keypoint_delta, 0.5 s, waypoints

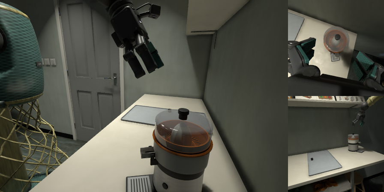R 23 25 338, 49 86 -12, -25 1 -97, 112. Base. Camera 1233, 1 26 96, 100 -2 0

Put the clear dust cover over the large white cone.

done
